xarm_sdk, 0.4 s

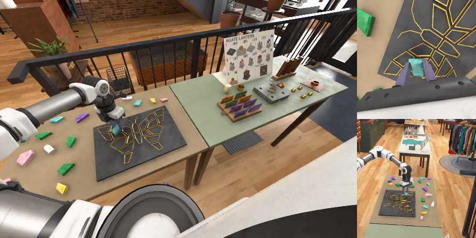R 711 76 66, 0 0 -100, -72 -70 0, 31. Base. Camera 241 -31 574, 59 -26 -76, -40 -92 0
arm.set_servo_cartesian([711.3, 76.0, 66.1, -180.0, 0.2, -45.7])
arm.set_gripper_position(242)
base.move(0.0, 0.0, 0.0)

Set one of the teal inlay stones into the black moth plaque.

arm.set_servo_cartesian([734.5, -43.0, 65.0, -180.3, 0.0, -56.6])
arm.set_gripper_position(146)
